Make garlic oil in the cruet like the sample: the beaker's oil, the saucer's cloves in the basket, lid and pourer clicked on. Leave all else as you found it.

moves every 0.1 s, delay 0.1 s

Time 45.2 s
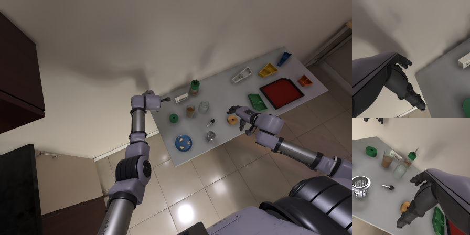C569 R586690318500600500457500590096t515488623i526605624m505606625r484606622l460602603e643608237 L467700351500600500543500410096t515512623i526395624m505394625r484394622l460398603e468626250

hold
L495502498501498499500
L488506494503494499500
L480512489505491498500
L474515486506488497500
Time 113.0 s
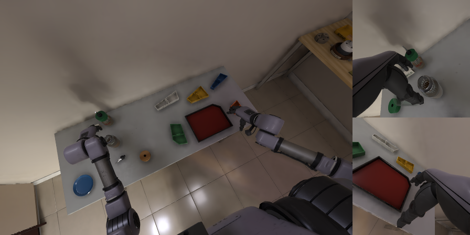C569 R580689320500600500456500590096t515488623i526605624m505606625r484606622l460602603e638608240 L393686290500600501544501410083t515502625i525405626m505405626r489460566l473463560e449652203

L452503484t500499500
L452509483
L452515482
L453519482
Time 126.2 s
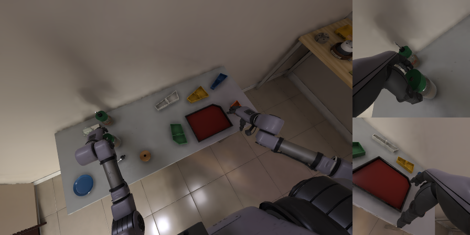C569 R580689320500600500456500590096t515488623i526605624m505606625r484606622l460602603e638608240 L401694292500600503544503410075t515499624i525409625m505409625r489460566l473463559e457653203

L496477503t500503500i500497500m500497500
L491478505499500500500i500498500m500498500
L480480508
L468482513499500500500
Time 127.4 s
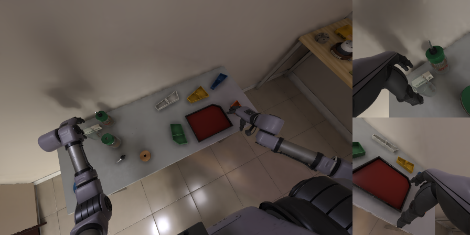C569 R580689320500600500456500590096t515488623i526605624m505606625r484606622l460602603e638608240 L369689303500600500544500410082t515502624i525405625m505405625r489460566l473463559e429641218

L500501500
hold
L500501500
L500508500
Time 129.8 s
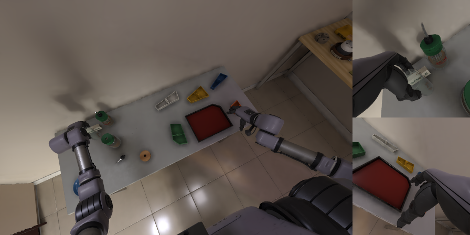C569 R580689320500600500456500590096t515488623i526605624m505606625r484606622l460602603e638608240 L369701303500600501544501410055t515490625i523421626m505421625r489460567l473462560e430641219

Lt500499500i500501500
Lt500490499i500503499m500504499r500500498l500500499
Lt501481498i500507499m500508499r500500497l500500497
Lt502476497i499511498m500511498
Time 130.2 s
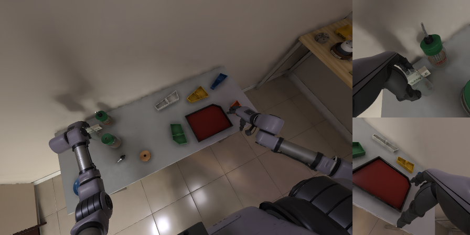C569 R580689320500600500456500590096t515488623i526605624m505606625r484606622l460602603e638608240 L369701303500600501544500410052t515488624i523422625m505422624r489460565l473462559e430641219

Lt502479497r500500497
Lt502478497i499513498m500512498r500500497l500500498
Ll500500498
Lr500500497l500500498
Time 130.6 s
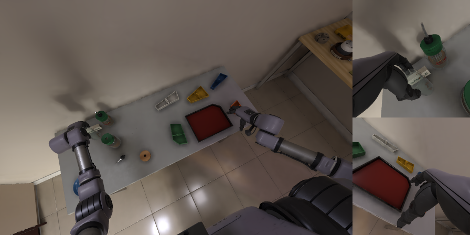C569 R580689320500600500456500590096t515488623i526605624m505606625r484606622l460602603e638608240 L369701303500600501544501410050t515488624i523423625m505423625r489460561l473462556e430641219

Lt502477496l500500498
L500499500r500499497l500499498
L501496498
L502492496r500499498l500499498
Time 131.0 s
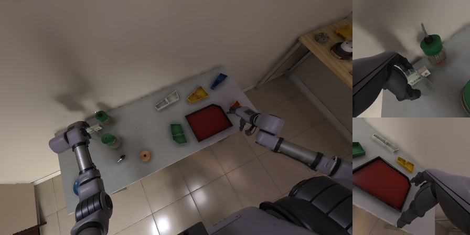C569 R580689320500600500456500590096t515488623i526605624m505606625r484606622l460602603e638608240 L369700302500600501544500410050t515488624i523423625m505423625r488459558l473462554e430641219

L504494490
L506497484r500499498l500499498
L507500481
L507501483
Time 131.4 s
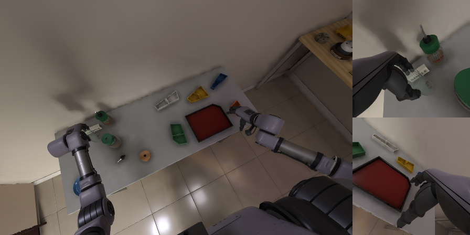C569 R580689320500600500456500590096t515488623i526605624m505606625r484606622l460602603e638608240 L371698296500600501544501410050t515488624i523423625m505423625r488458556l472461552e432645212

L504504489
L502507495
L500505499
L500502500499500500500
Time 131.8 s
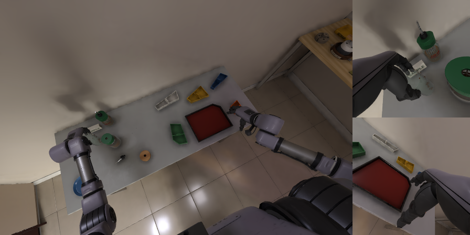C569 R580689320500600500456500590096t515488623i526605624m505606625r484606622l460602603e638608240 L372700294500600501544501410050t515488624i523423625m505423625r488458556l472461551e433646209

hold
hold
L500501500t502483498i499509499m500508498r500499500l500499500
Lt501494500i500503500m500503500
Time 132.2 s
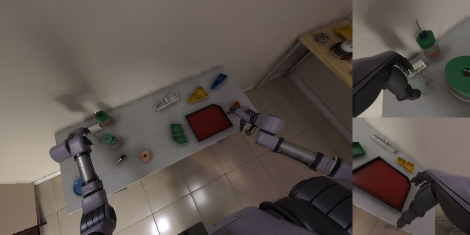C569 R580689320500600500456500590096t515488623i526605624m505606625r484606622l460602603e638608240 L372701293500600500544500410050t515488624i523423625m505423625r488458556l472460551e433646209

Lt500501500i500499500m500499500r500501500l500501500
Lr500501500l500501500
Li500499500m500499500
Lt499500500i500499500m500499500
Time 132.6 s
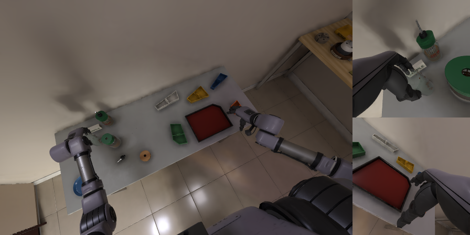C569 R580689320500600500456500590096t515488623i526605624m505606625r484606622l460602603e638608240 L372701293500600500544500410054t515490624i523421625m505421625r488458556l472461551e433646209

Lt500502500i500497500m500497500
Lt500506500i501492500m500492500r500501503l500501502
Lt500508500i501491500m500490500r500501505l500501505
Lt500505500r500502506l500502505
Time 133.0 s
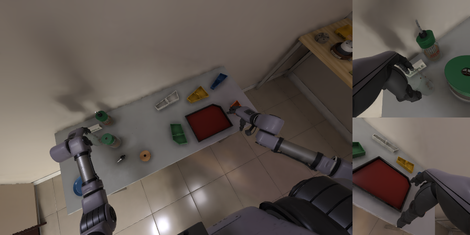C569 R580689320500600500456500590096t515488623i526605624m505606625r484606622l460602603e638608240 L372701293500600500544500410066t515495624i524414626m505414625r488459558l473462553e433646209

Lt500501500r500501506l500501505
Lm500499500r500500505l500500504
L500498500t500501500i500497500m500498500
L500491500t500505500i501494500m500494500
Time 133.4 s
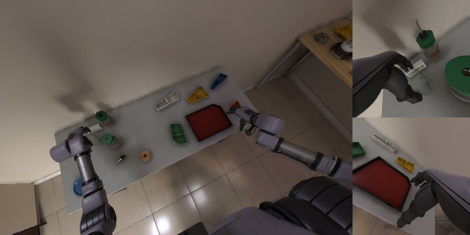C569 R580689320500600500456500590096t515488623i526605624m505606625r484606622l460602603e638608240 L372700294500600500544500410071t515497624i524411626m505410625r489460565l473462559e433646209

L500483500t500507500i501492500m500492500r500500501
L500481500
L500483499
L500490499
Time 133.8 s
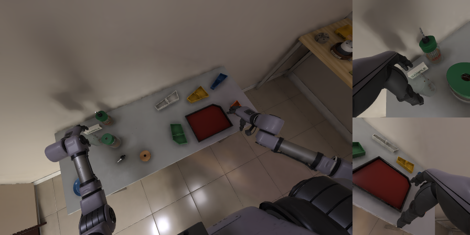C569 R580689320500600500456500590096t515488623i526605624m505606625r484606622l460602603e638608240 L372693293500600500544500410086t515503624i525403626m505403625r489460566l473462559e432646208

hold
hold
hold
Lm500501500
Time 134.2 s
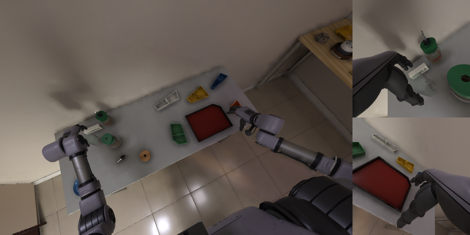C569 R580689320500600500456500590096t515488623i526605624m505606625r484606622l460602603e638608240 L372692293500600500544500410086t515504624i525403626m505403625r489460566l473462559e432646208

Lt500502500i500498500m500514498
Lt500505500i500495500m500540483
Lt501507499i501493499m500548464
Lt501506499m500538453
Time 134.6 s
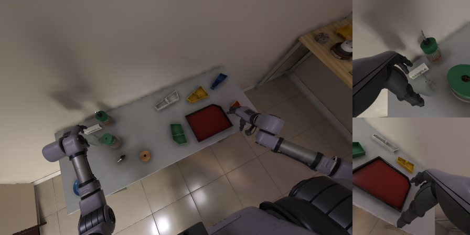C569 R580689320500600500456500590096t515488623i526605624m505606625r484606622l460602603e638608240 L372692293500600500544500410075t515508624i526398625m505440610r489460566l473462559e432646208

hold
hold
Lt500501500m500501495
Lm500500498
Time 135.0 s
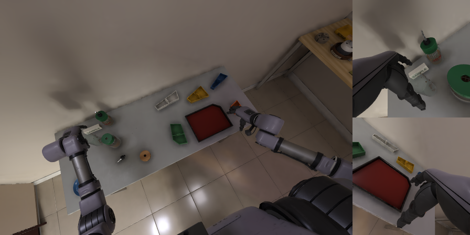C569 R580689320500600500456500590096t515488623i526605624m505606625r484606622l460602603e638608240 L372692293500600500544500410071t515512623i526395625m505457575r489460566l473462559e432646208

L503499497501499499500t500497501i500507501
L508496490502496498500t500493501i499511501
L515494480503493497500t500490501i499513501
L522492472505490496500t500490500i499511500
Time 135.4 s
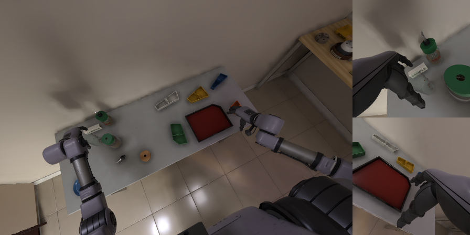C569 R583687317500600500458500591096t515488623i526605624m505606625r484606622l460602603e639605236 L378688290502600503548501412059t515505624i525406626m505457574r489460566l473462559e435646202

L527494468506488494500t500490500i499511500
L531497464506486493500t500489500i499511500
L534504465506486493500t500489500i499511500
L536511466507486492500t500488500i500505500
